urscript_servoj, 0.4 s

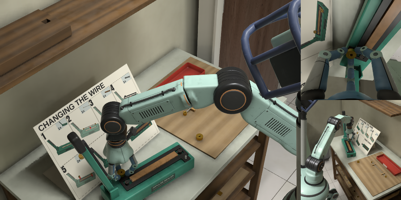R joints -39 36 68 -8 67 -119, 465 371 85, 0 0 -100, -94 34 0, 21, tips 0 -18 146, 16 10 146, -16 9 146. Torso joints 151. Base. Camera -242 953 1214, 51 -54 -67, -75 -66 -4
servoj([-0.6739, 0.6234, 1.1905, -0.1356, 1.1730, -2.0797])
rq_move(218)
set_thumb([0.000, -0.018, 0.146])
set_index([0.016, 0.010, 0.146])
set_middle([-0.016, 0.009, 0.146])
set_torso([0.151])
set_base([0.000, 0.000, 0.0000])

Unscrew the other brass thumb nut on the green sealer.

servoj([-0.6719, 0.6178, 1.1978, -0.1336, 1.1671, -2.8610])
rq_move(244)
set_thumb([0.000, -0.005, 0.141])
set_index([0.000, -0.001, 0.138])
set_middle([0.001, 0.002, 0.137])
set_base([0.000, 0.000, -0.0001])
